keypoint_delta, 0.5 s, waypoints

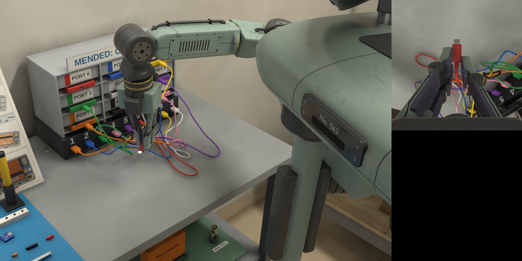R -107 609 962, 4 99 11, -95 0 31, 12. Base. Camera 737, 1 52 85, 100 -2 0

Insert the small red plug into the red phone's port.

R477426505471503487516500504 B500500500
